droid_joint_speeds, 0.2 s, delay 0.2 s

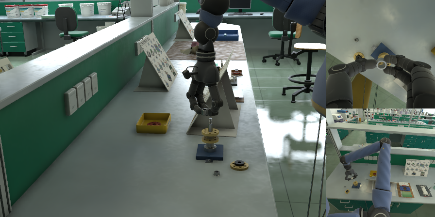R joints 119 20 -113 121 -65 17 -102, 610 3 157, 1 1 -100, 36 -93 0, 15, tips 0 -21 158, 15 17 160, -15 18 160. Torso joints 683. Camera 898 1279 590, -11 -95 -30, -99 13 -3

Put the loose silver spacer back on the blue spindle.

[-0.04, 0.05, -0.04, 0.07, 0.05, -0.08, 0.04, 1.00, 0.000, 0.000, 0.000, 0.000, 0.000, 0.000, 0.000, 0.000, 0.000, -0.002]
